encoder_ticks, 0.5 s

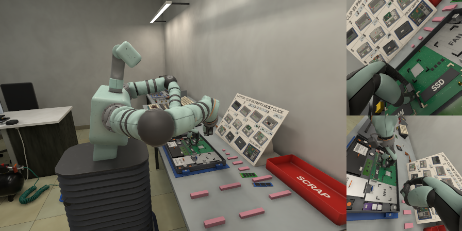R joints 77 99 -60 124 124 -56 2, 451 -249 162, 0 0 -100, 58 82 0, 0, tips 28 66 80, 24 92 102, 5 34 53. L joints 111 29 -102 113 79 -92 149, 466 -25 34, 3 -1 -100, -100 -5 -3, 10, tips 12 -23 104, 13 -54 106, 5 -38 53. Torso joints 178. Base. Camera 127 -943 534, 22 92 -32, 97 -25 -3
2920,3169,1362,3461,3455,1416,2076,0,28,66,80,24,92,102,5,34,53,3306,2375,882,3329,2948,1005,3746,10,12,-23,104,13,-54,106,5,-38,53,178,0,0,2048

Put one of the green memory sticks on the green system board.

2920,3169,1362,3461,3455,1416,2075,0,28,66,80,24,93,102,5,34,54,3310,2377,884,3331,2953,1004,3745,14,13,-20,104,13,-57,106,5,-36,61,178,0,0,2048
